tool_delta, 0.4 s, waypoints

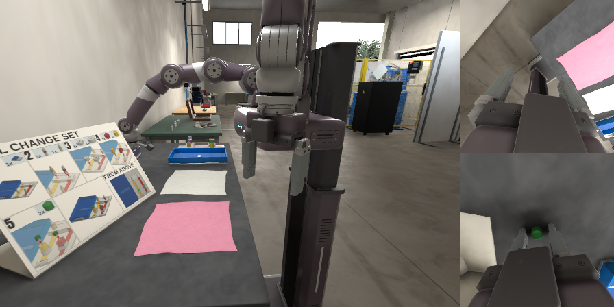R -423 381 915, -1 100 0, -7 0 100, 45. L 78 167 387, 0 100 -1, -73 0 69, 94. Base. Camera 1236, 0 29 96, 100 -1 0

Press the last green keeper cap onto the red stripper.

R500501500500500500460 L500500500 B500500500
